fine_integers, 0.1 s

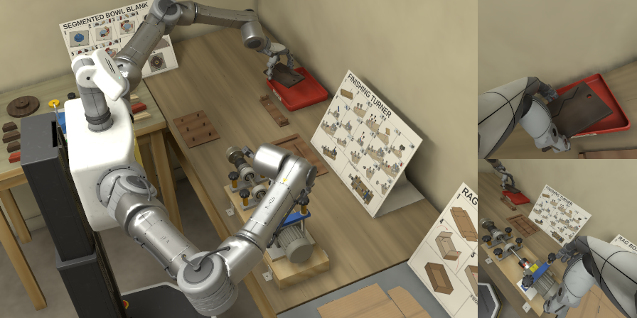R 476 -262 303, -22 12 -97, 89 43 -14, 89, tips 10 -2 134, 25 104 136, 6 104 135, -12 104 131. L 720 567 109, 1 0 -100, -89 -45 -1, 84, tips 11 -2 134, 26 -102 136, 7 -102 135, -11 -47 60. Base. Camera 164 -1394 1492, 13 73 -66, 96 -25 -9
47640,-26166,30312,-15515,-24418,205,8921,1006,-169,13359,2496,10361,13555,642,10383,13549,-1155,10417,13135,72042,56724,10887,-26673,16473,-48,8384,1062,-206,13419,2599,-10192,13593,681,-10227,13547,-1071,-4702,6029,0,0,0

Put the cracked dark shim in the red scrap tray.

47636,-26198,30301,-15501,-24404,194,8914,1012,-234,13362,2496,10361,13554,634,10472,13480,-1172,10462,13140,74953,57719,9339,-26608,16417,-147,6892,1062,-3706,13119,2442,-8551,13685,674,-8375,13358,-1070,-4710,6031,1,0,-2
